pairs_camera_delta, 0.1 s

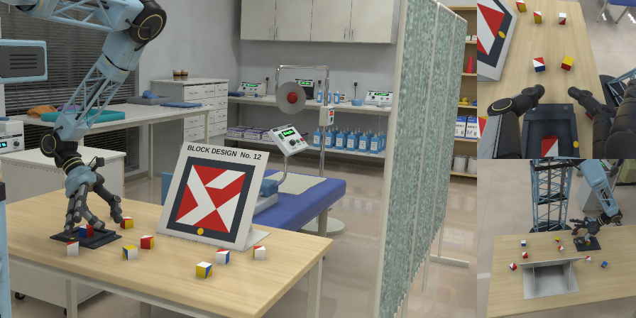R -370 170 1518, 58 78 -25, -51 11 -85, 44, tips 0 -35 176, 30 125 157, 0 32 179, -30 122 160. Camera 559, 3 -98 -20

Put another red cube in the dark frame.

position x=+52 y=+8 z=-34 rotation rx=+0.5 ry=+0.3 rz=+0.6 grip=-1 thumb thumb_x=+0 thumb_y=+0 thumb_z=+0 index index_x=+0 index_y=+0 index_z=+0 middle middle_x=+0 middle_y=+0 middle_z=+0 ring ring_x=+0 ring_y=+5 ring_z=-4
